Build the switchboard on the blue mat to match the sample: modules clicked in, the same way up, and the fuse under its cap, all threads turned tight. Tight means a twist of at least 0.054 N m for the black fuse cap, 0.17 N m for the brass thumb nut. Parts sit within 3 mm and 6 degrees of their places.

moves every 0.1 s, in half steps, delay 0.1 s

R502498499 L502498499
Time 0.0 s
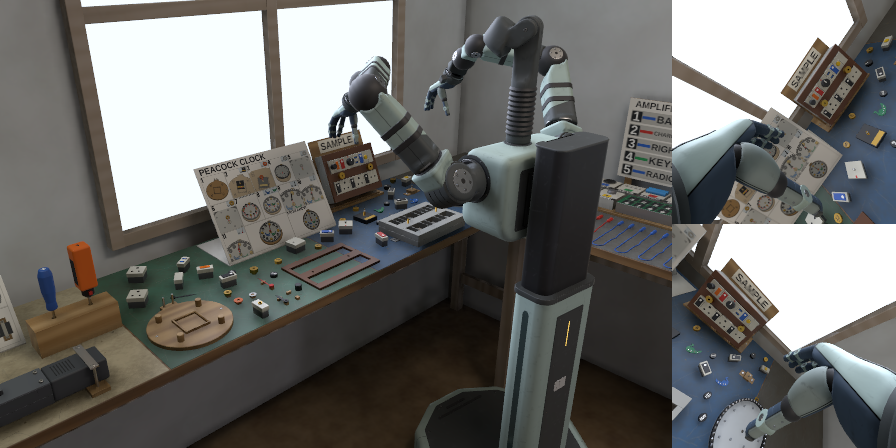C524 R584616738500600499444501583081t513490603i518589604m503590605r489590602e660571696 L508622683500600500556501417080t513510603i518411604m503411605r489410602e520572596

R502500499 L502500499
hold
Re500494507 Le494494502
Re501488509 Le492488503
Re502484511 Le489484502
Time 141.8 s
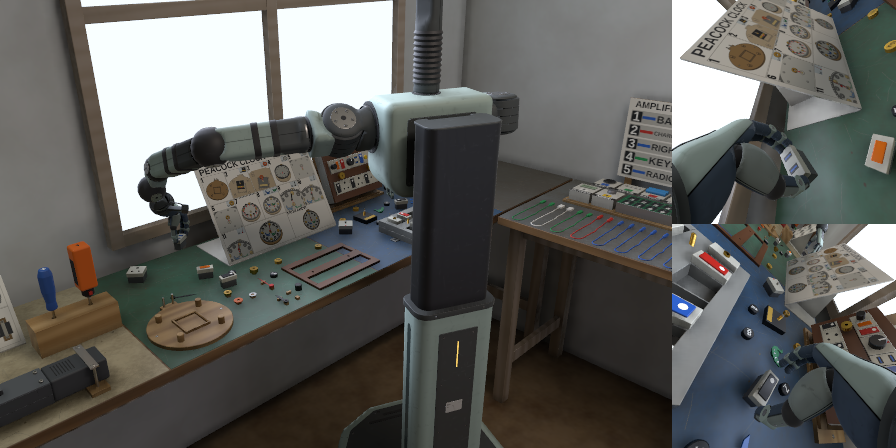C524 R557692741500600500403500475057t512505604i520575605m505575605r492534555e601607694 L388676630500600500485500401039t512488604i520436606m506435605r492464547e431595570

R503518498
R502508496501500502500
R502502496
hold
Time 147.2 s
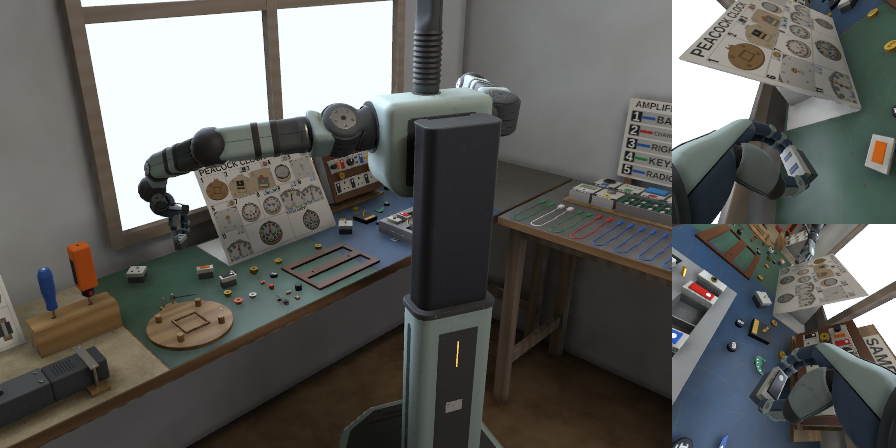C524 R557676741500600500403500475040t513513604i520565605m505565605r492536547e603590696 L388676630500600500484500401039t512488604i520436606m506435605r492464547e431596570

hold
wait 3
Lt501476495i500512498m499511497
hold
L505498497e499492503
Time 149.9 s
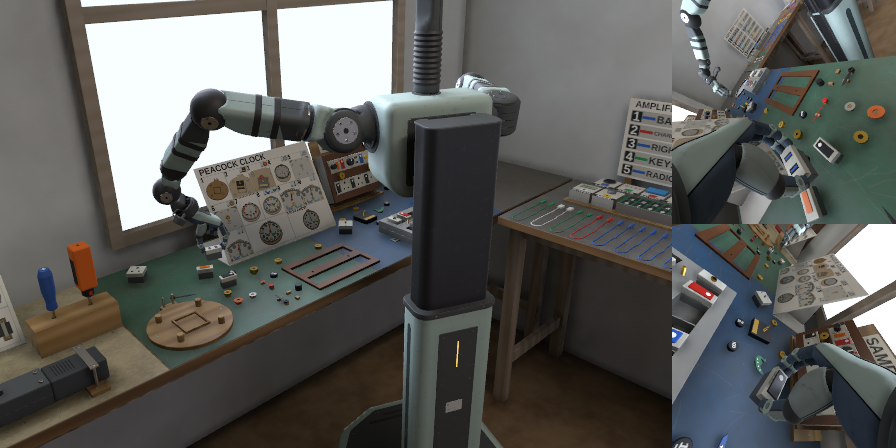C524 R557676740500600500403500475040t513513604i520565605m505565605r492536547e603589696 L416675609500600500412500452039t512488605i521436605m505435605r492464547e432575574

Lt502478495
L502500499t502476495i499511498m499511498
R503500498 Lt502475494i499512498m499512497
Lt503474494i498513498
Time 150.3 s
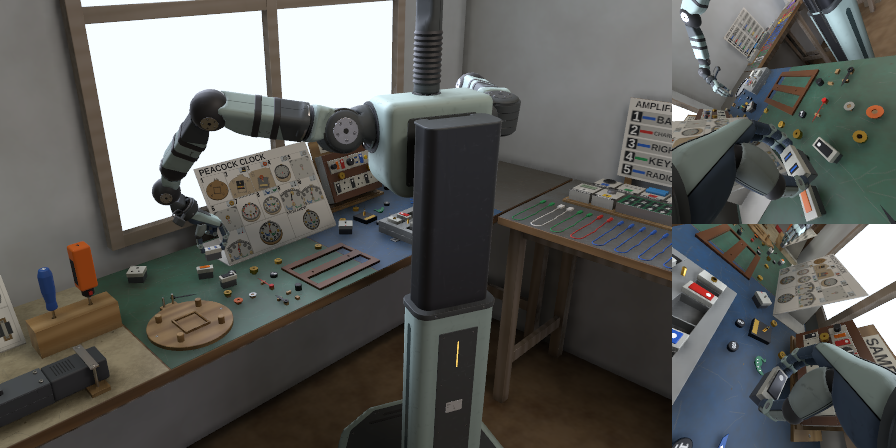C524 R557676741500600500403500475040t513513604i520565605m505565605r492536547e603590696 L415675609500600500412500452039t512487604i521436605m505435605r492464547e432575574

L502498496t503475494
hold
Lt502477495i499512498m500511497
Lt501479496 B499497500
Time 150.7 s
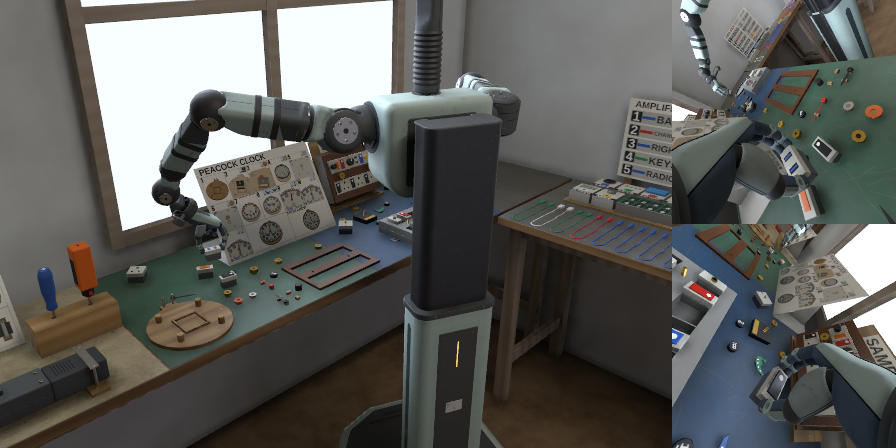C524 R557676740500600500403500475040t513513604i520565605m505565605r492536547e603589696 L415675608500600500412500452039t513487605i520435606m505435605r492464547e432575574

Lt501480496i499511498m500510498 B498488500
L506496498t501481496m500509498 B495475500
Lt501482497i499510498 B492462499
B490451499
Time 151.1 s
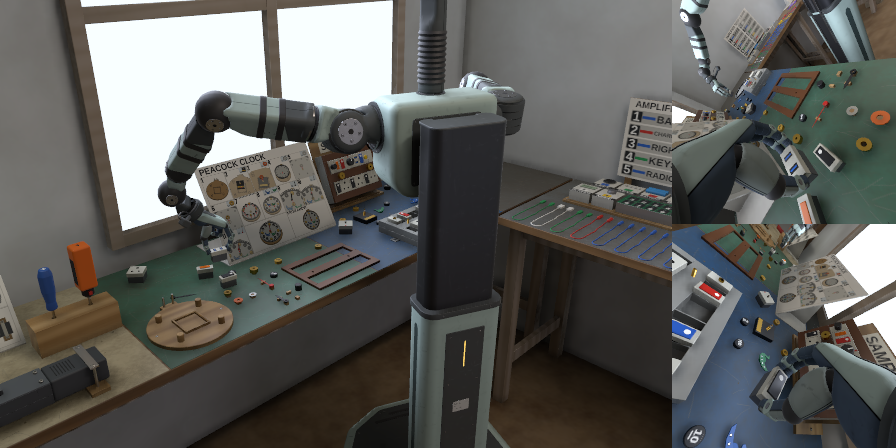C524 R566676741500600500403500475040t513513604i520565605m505565605r492536547e613590697 L424676610501600500412501452040t512488604i520435606m505435606r492464547e442575575

Lt501481496 B489443499
Lt502478495i499511498m499510497 B488439499
Lt502476495m499511497 B487441499
Lt502475494i499513497 B488446500
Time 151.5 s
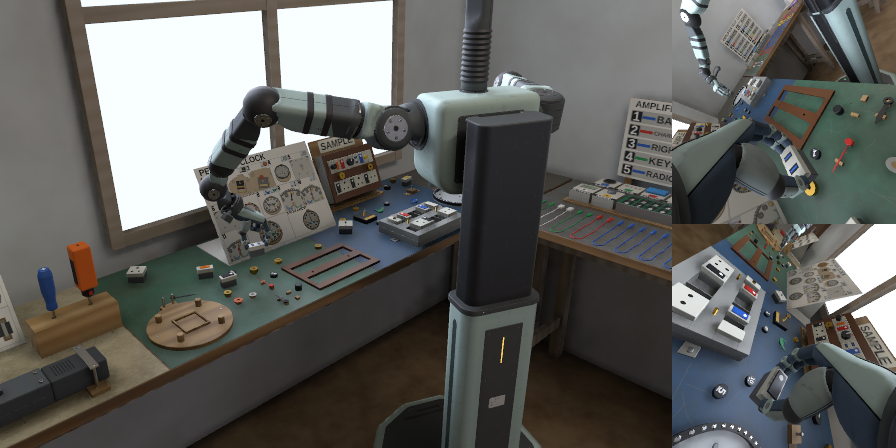C524 R593677745500600500403500475040t513513604i520565605m505565605r492536547e638590700 L451675614500600500412500452039t512488604i520436605m505435605r492464547e467575578

Lt502474494m500512497 B491454500
Lt502475494 B493464500
Li499512498 B495477499
Lt502476495m500511497
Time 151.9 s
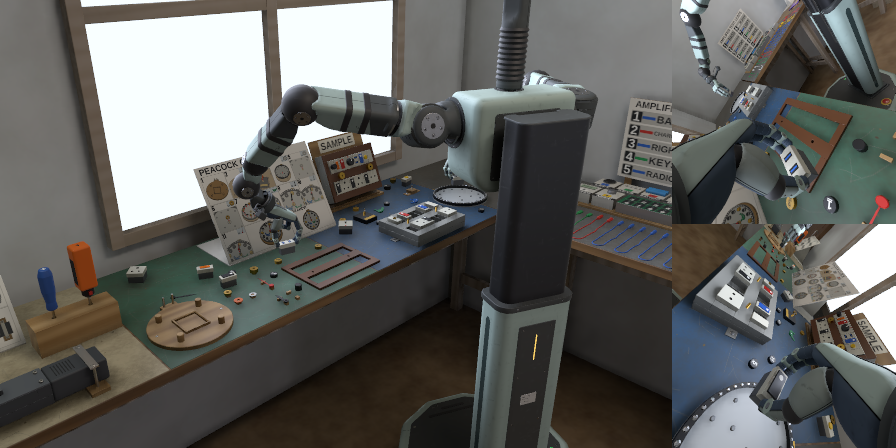C524 R609677747499600500403499475040t513513604i520565605m505565605r492536547e654590702 L467675615500600500412500452039t512488604i520436605m505435606r492464547e483575580

hold
Lt502478495i499511498m499510497
Lt501479496
Lt501480496i499510498m500509497
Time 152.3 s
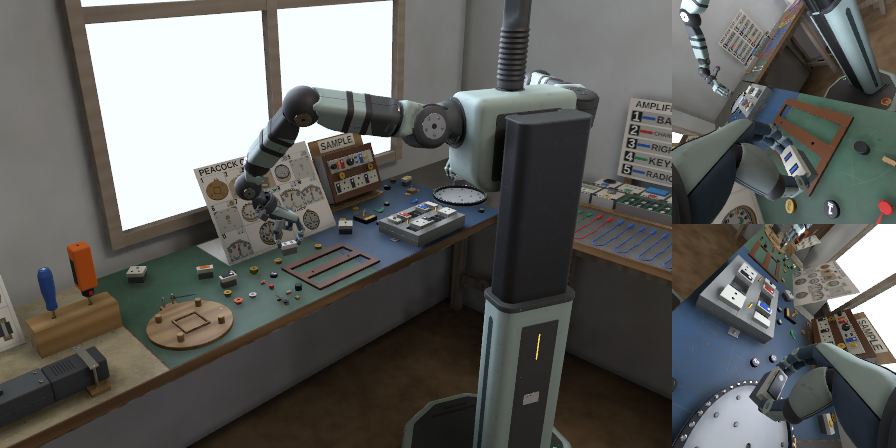C524 R608676746500600500403500475040t513513604i520565605m505565605r492536547e654590702 L466676615501600500412501452039t512488605i520436605m505435605r492464547e483575580

hold
hold
Rt503523495i498489498 Lt502478495i499511498m499510497
Lt502476495i499512498m499511497
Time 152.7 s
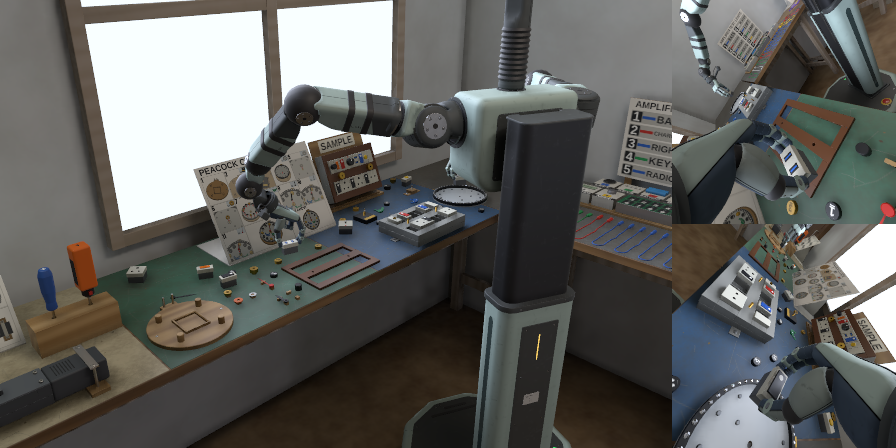C524 R609676747500600500403500475040t513513604i520565605m505565605r492536547e654589702 L467675615500600500412500452039t512488604i521436605m505435605r492464547e483575580

Lt502475494m499512497
Li499513498
Rt502525494i499488498m500489497
Le499508496
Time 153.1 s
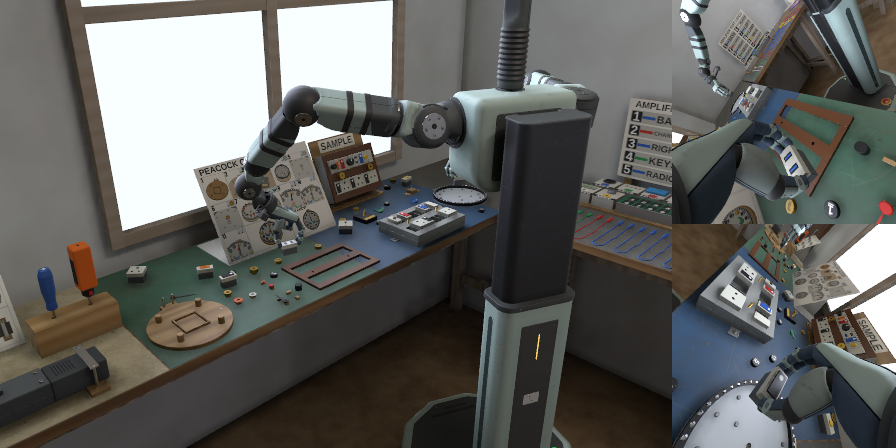C524 R609676746500600500403500475040t514513604i519565605m505565605r492536547e654589702 L467675615500600500412500452039t512487604i521436606m505435605r492464547e483575580

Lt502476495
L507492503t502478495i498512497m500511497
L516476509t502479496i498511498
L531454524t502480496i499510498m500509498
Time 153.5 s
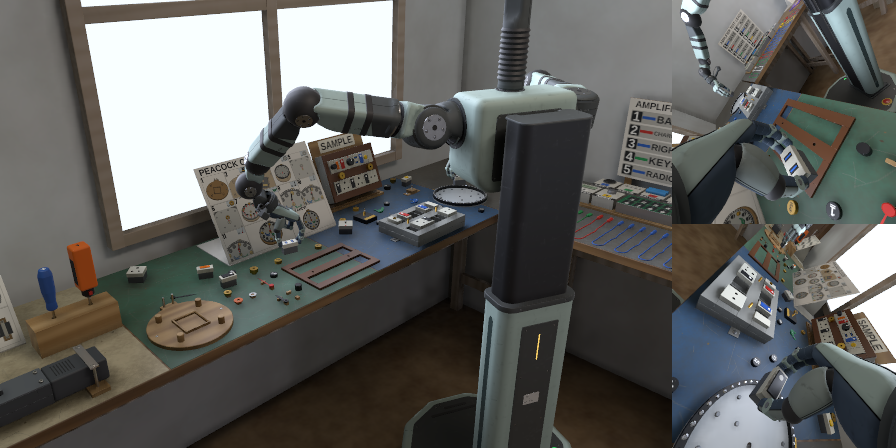C524 R609676746500600500403500475040t514513604i519565605m506565605r492536547e654589702 L468674616500600500412500452039t512488604i520436605m505435605r492464547e484574579

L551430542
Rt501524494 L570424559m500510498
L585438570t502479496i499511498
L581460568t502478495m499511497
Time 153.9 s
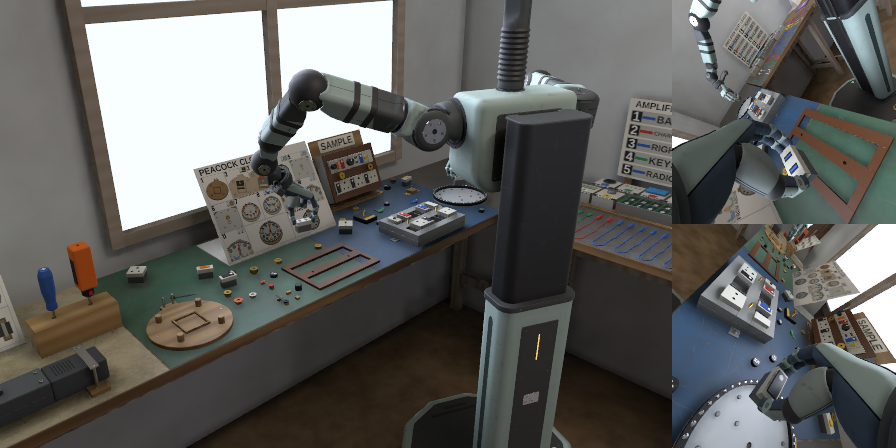C524 R609676746500600500403500475039t514513604i519565605m506565605r492536547e654590702 L481660628500600500412500452039t512487604i521436605m506435606r492464547e488565577

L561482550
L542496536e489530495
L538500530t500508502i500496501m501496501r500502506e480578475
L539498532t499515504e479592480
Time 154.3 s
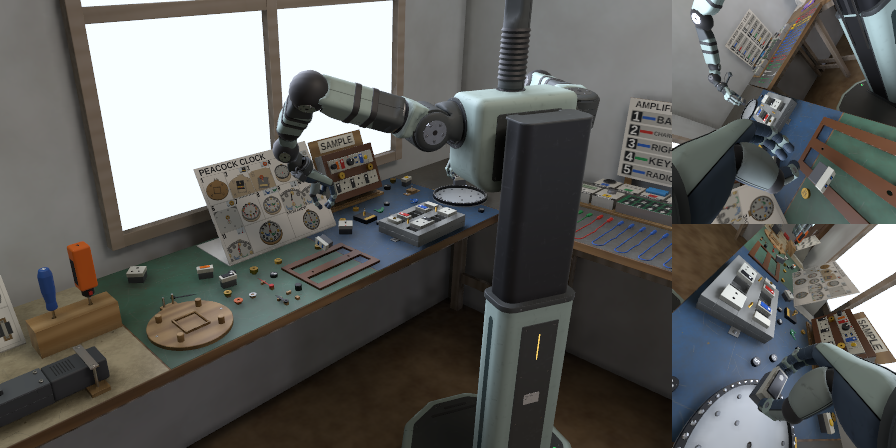C524 R609676747500600500403500475039t514513604i519565605m506565605r492536547e654589702 L492658639500600500412500452020t513475603i520442605m505441604r492465550e486572574

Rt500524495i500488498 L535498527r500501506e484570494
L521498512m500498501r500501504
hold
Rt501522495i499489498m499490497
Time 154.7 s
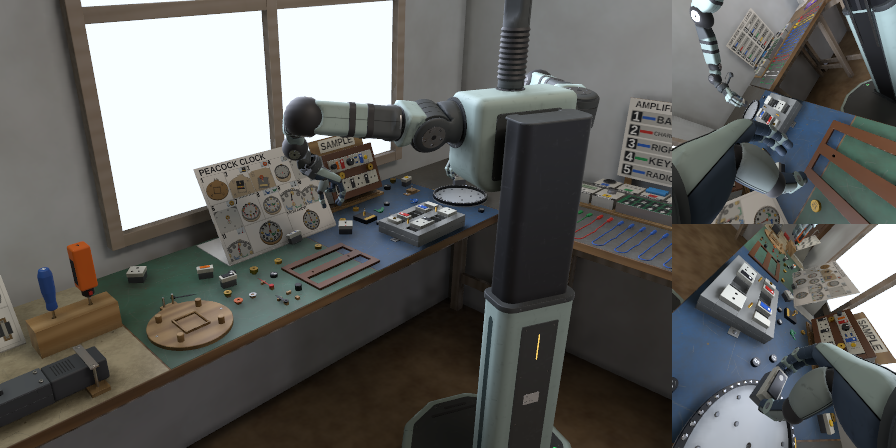C524 R609676747500600500403500475040t512513605i520565605m506565605r492536547e654589702 L496658642500600500412500452033t513484605i520438605m505437605r492466555e484580573

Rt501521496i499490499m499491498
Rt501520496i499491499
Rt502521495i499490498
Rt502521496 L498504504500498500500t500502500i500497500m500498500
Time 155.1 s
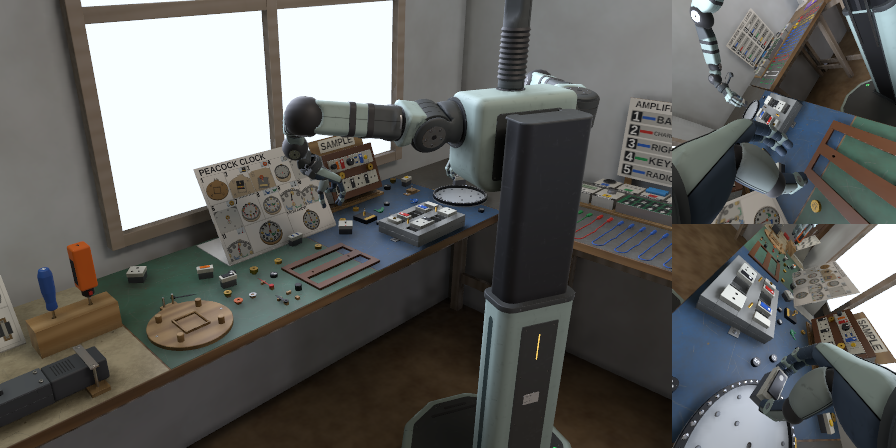C524 R609676746500600500403500475040t512513604i520565606m505565605r492536547e654589702 L495658641500600500412500452033t513484605i520438605m505437605r492466555e484580573

L487514514500496500500t500506500i500494500m500494500
Rt502524494i499488498m500488497 L469530529500490500500t500509500i500491500m500491500
Rt502525494 L446548549501484502500t500510500i500490500m500490500
Rt502526494i499487498 L432562564500480500500e491610572
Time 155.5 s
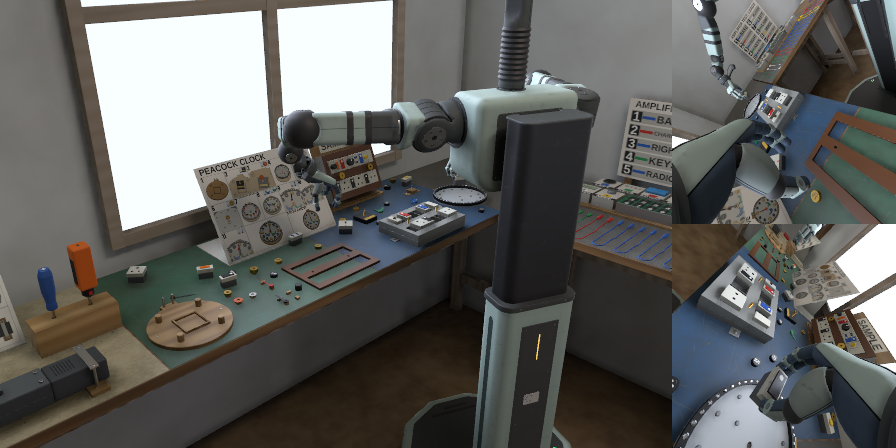C524 R609676746500600500403500475040t512513604i520565605m505565605r492536547e654589702 L488664648500600501416500446050t512492605i520429605m505429605r492466555e482594578

L426568573500478500500e496584593
Rt502525494 L424570577499478503500t500502500e502558608
L433572568499478503500e506538610
Rt502523495i499489498m499489497 L441562555499482503500e514516605
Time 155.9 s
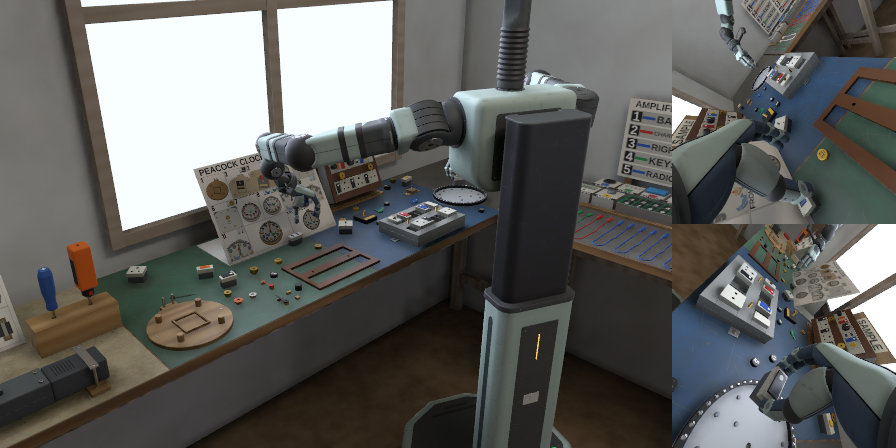C524 R609676747500600500403500475040t512513604i520565605m506565605r492536547e654589702 L473680663501600500426501433058t512496605i520425605m505425605r492466555e482608599

Rt502522495 L456546538501488504500e514508587
L472526522501492504500e513506561
L488510508e509502530
hold
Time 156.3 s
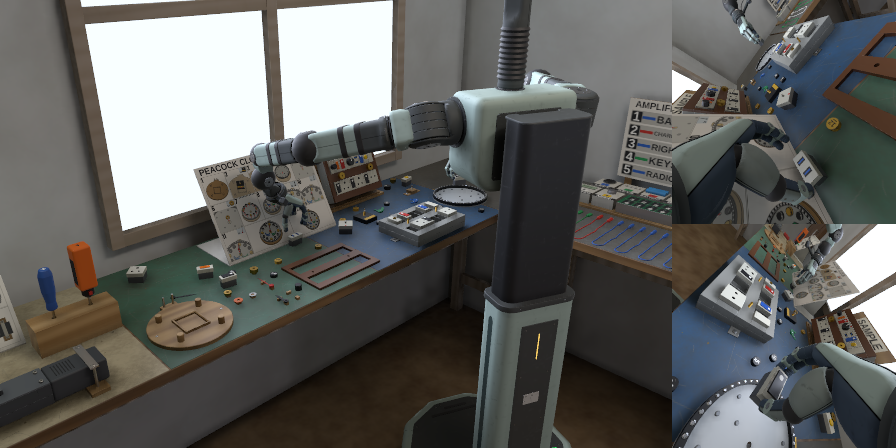C524 R609676747500600500403500475040t512513604i520565605m505565605r492536547e654589702 L466687669500600500430500429058t512496605i520425605m505425605r492466555e484609612

hold
hold
L504506499
L506514498
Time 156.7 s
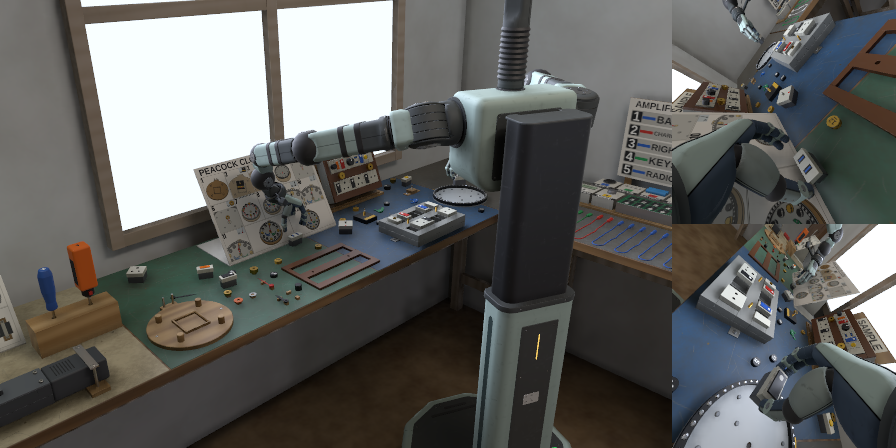C524 R609676747500600500403500475040t512513604i520565605m505565605r492536547e654589702 L465687669500600500430500429058t512496605i520425605m505425605r492466555e484609612

L506524498
L506530498e507508510
L506526498
L506516498
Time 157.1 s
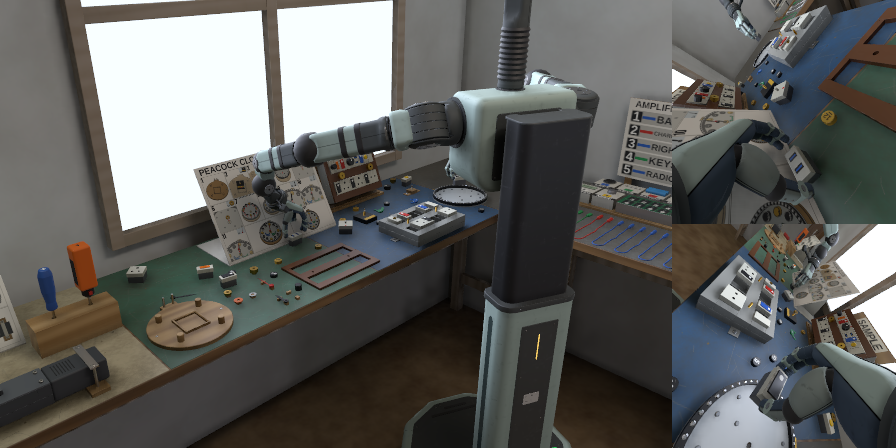C524 R609676747500600500403500475040t512513604i520565605m505565605r492536547e654589702 L466693669500600500430500429058t512496605i520425605m505425605r492466555e485611613

L504508499
L503502498
hold
Lt500499500i500502500m500502500
Lt500495500i500505500m500505500
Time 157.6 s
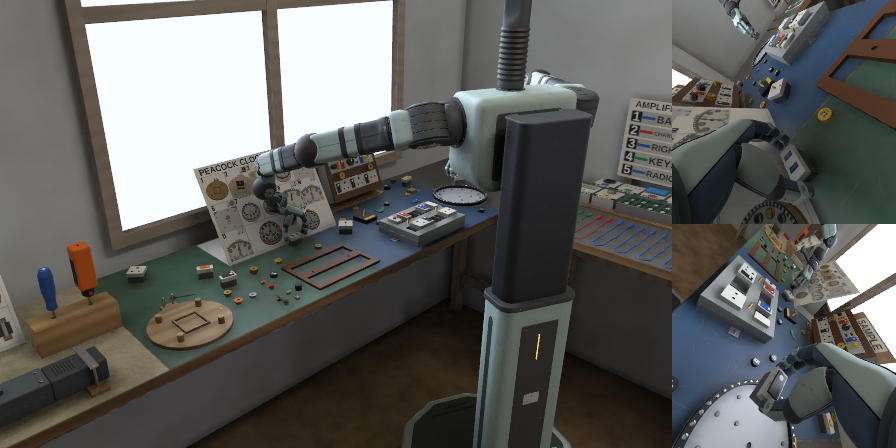C524 R609676747500600500403500475040t512513604i520565605m505565605r492536547e654589702 L466694670500600500430500429058t512496605i520426605m505426605r492466555e485612614

Lt500492500i500508500m500508500
Lt500490500i500510500m500507500
Lt500496500i500505500m500505500
Lt500501500i500501500m500505500
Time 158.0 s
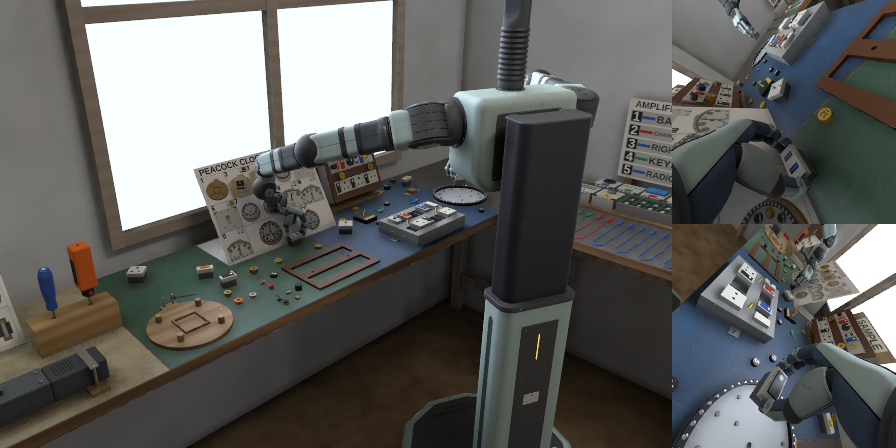C524 R609676747500600500403500475040t512513604i520565605m505565605r492536547e654589702 L466694670500600500430500429042t512489605i520434605m505433606r492466555e485612614

Lt501488498i499506499m500506498r500500499
Lt502474494i499512498m500511497r500500498
L503496498t503464489i498517496m499515495r500500497
L503484498
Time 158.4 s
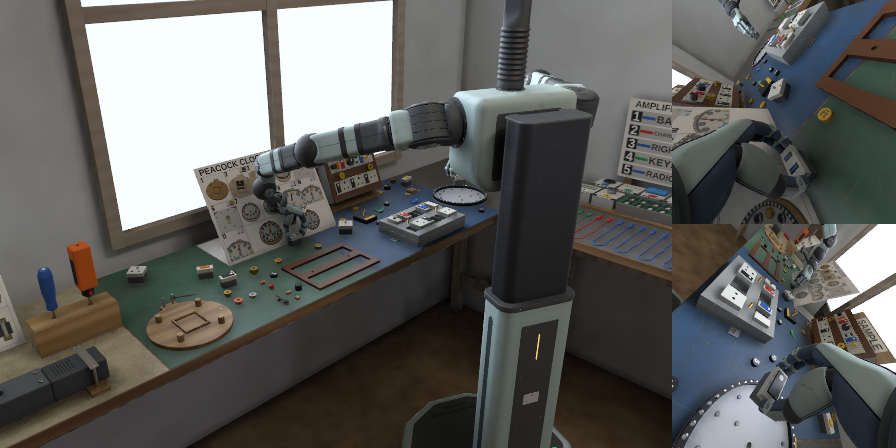C524 R609676747500600500403500475040t512513604i520565605m505565605r492536547e654589702 L466694670500600500430500429039t513487604i520435605m505435605r492466553e485612614

L503466498t503465488i498520495m499518494r500500498e490476482
L503438498t503467490i499519496r500500498e484456470
L505420497t503470491i499517496m500516495r500500498e485452471
L503426498502498499500t502474493i499514497m500513496r500500498e492466481
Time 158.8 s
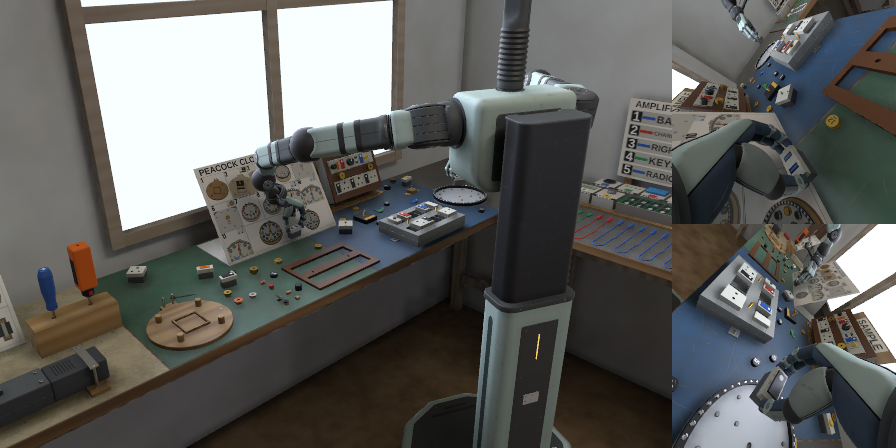C524 R609676747500600500403500475040t512513604i520565605m505565605r492536547e654589702 L466683669500600500430500428039t512487605i520435605m505435605r492466551e482604607

L504448499t501480496i499511499m500510498r500500498
L504472499500500500500t501484497i499509499m500508498r500500498
Rt503522495 Lt501487498i499507499m500507499r500499498
Lt500489499m500506499
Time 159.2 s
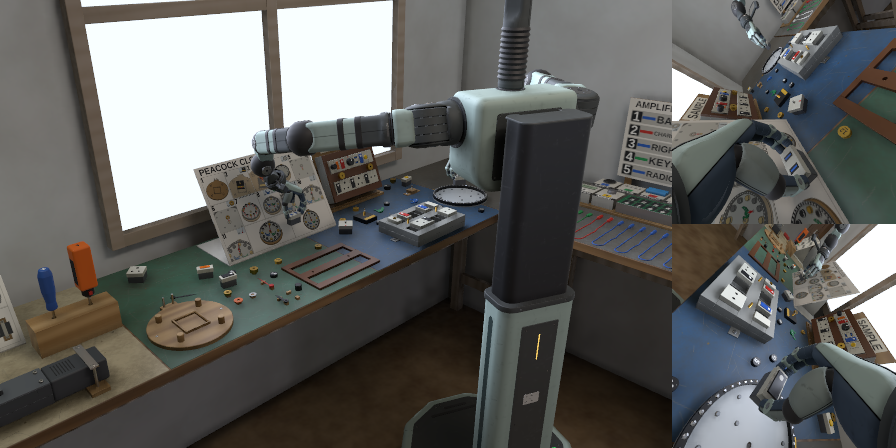C524 R609676747500600500403500475040t513513604i520565605m505565605r492536547e654589702 L466676669500600500430500428040t512488604i520435606m505435605r492466548e481601605

Lt500487498
L504494499t501478496i500511498m500510497r500499500
L517482503500496500500t503470492i499514497m500513496
L530464508500488500500t503468491i499515496m500515495r500499499
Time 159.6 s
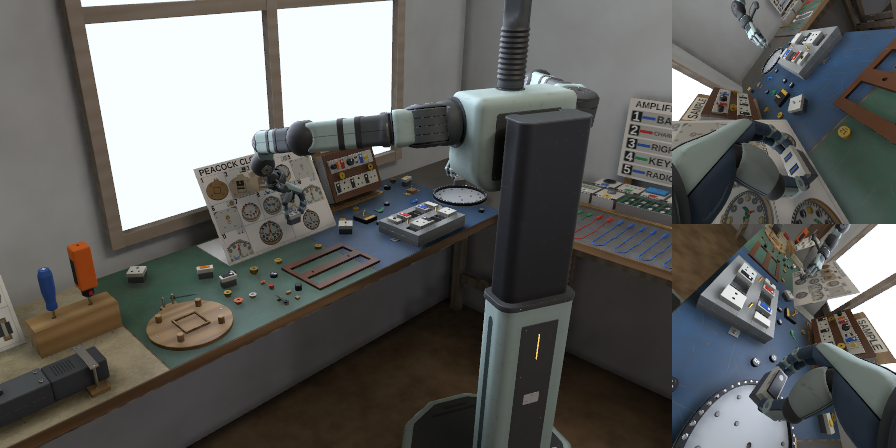C524 R609676747500600500403500475040t513513604i520565605m505565605r492536547e654589702 L467675670500600500431500427039t512488605i520436605m505435605r492465548e481600604

L553438517500478500500t503469492i498515497m499514496
L576418523500470500500t503471492
L596424531502460499500t503473493i499513497m499513496
L611446538502454499500t502476495i499512498m500511497
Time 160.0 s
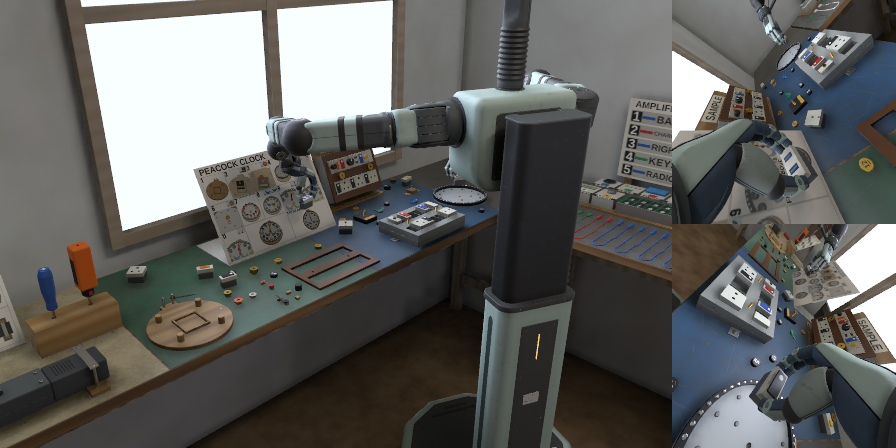C524 R609676746500600500403500475040t513513604i520565605m505565605r492536547e654589702 L481661675500600500448500414039t512487605i520436605m505435605r492464547e480596592

L624472543501448497500t502479495i499511498m500510497
L634490546501444497500t502481497i499510499m500509498
L637498547499444498500t502483497i499509499m500508498e503524571
L636498545499444498500e512530609
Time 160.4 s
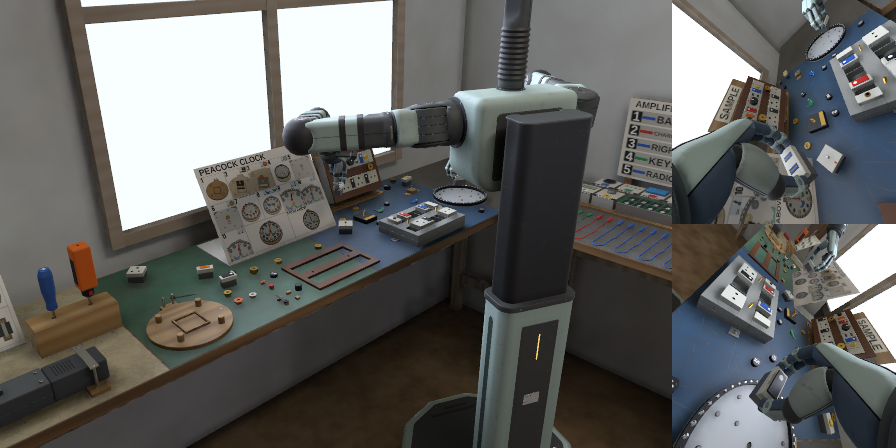C524 R609676747500600500403500475040t513513604i520565605m505565605r492536547e654589702 L508658685500600500485500401040t512488605i520436606m505435605r492464547e480598598

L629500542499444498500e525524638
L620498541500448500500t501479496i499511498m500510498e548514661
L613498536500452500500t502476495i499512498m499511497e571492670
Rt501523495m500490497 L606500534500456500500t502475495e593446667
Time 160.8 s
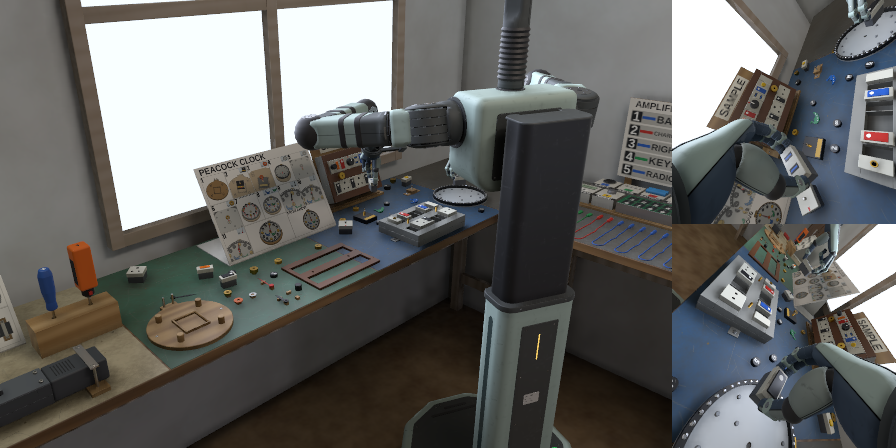C524 R609677747500600500403500475040t513513604i520565605m505565605r492536547e654589702 L537658695502600500526500403039t512488604i520436606m505435605r492464547e489600629

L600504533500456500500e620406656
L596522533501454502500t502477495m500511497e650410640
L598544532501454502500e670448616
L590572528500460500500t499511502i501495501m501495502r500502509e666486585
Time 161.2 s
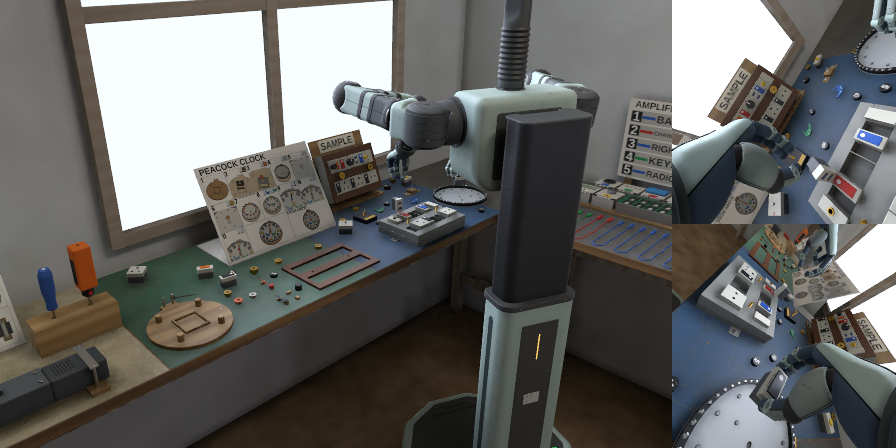C524 R609677747500600500403500475040t513513604i520565605m505565605r492536547e654589702 L555663702501600501552501415008t514467600i519447604m505445603r492464547e519584659

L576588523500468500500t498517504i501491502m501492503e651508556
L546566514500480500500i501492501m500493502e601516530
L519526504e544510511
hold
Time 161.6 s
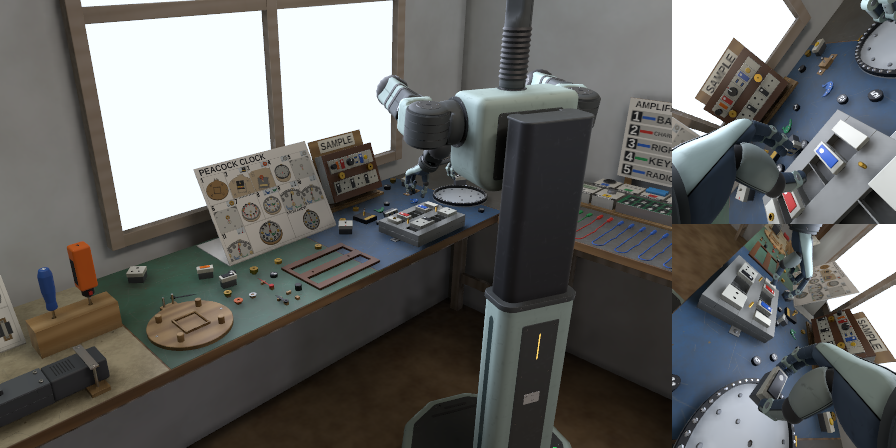C524 R609677747500600500403500475040t513513604i520565605m505565605r492536547e654589702 L566676706500600501565500424032t512483604i520438605m505438605r492466556e541586667

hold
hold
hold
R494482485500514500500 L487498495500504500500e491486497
